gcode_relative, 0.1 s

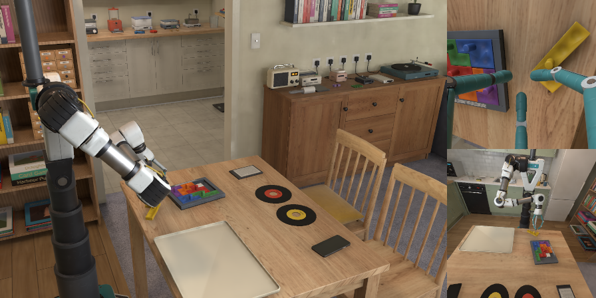R 393 79 862, 33 3 -94, -85 45 -28, 28, tips 0 -20 199, 18 10 199, -17 10 199. Base. Camera -83 -1588 1802, 39 82 -41, 90 -43 0

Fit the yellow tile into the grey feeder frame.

G91 G1 X-3.5 Y-0.8 Z-4.0 A0.2 B-0.2 C0.5 S28.0
